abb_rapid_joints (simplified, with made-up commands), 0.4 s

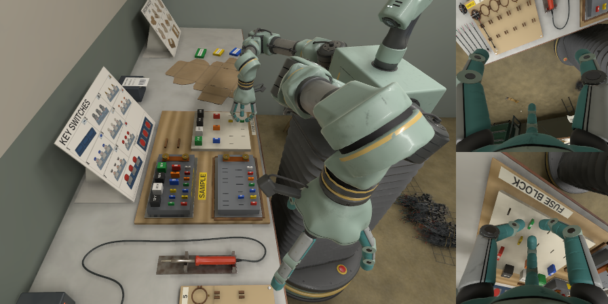R joints 68 65 -72 137 -138 118 132, 338 -287 56, 0 0 -100, 19 98 0, 28, tips 0 -22 147, 19 11 147, -19 11 146. L joints 114 -10 75 86 -59 -141 61, 430 437 354, 0 0 -100, 0 -100 0, 142, tips 0 82 147, 71 -41 147, -71 -41 147. Torso joints 306. Base. Camera 617 605 754, -17 -69 -70, -98 21 4
T_ROB_R: MoveAbsJ [67.9,65.0,-71.6,136.9,-137.5,117.6,131.7], v10, fine, tool0;
T_ROB_R: g_MoveTo 27.9;
T_ROB_R: Set_thumb [0.0,-22.4,146.9];
T_ROB_R: Set_index [18.8,11.0,146.7];
T_ROB_R: Set_middle [-18.8,10.9,146.3];
T_ROB_L: MoveAbsJ [114.3,-9.5,74.9,85.8,-59.2,-140.9,60.9], v10, fine, tool0;
T_ROB_L: g_MoveTo 142.1;
T_ROB_L: Set_thumb [0.0,82.0,146.6];
T_ROB_L: Set_index [71.1,-41.0,146.5];
T_ROB_L: Set_middle [-71.1,-41.0,146.5];
Set_torso [306.3];
Set_base [0.0,0.0,0.0];

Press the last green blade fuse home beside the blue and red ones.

T_ROB_R: MoveAbsJ [66.5,64.9,-72.1,136.6,-138.5,116.2,131.7], v20, fine, tool0;
T_ROB_R: g_MoveTo 16.9;
T_ROB_R: Set_thumb [0.0,-16.4,146.9];
T_ROB_R: Set_index [13.8,8.0,146.7];
T_ROB_R: Set_middle [-14.8,8.9,146.3];
Set_base [0.0,0.1,0.0];
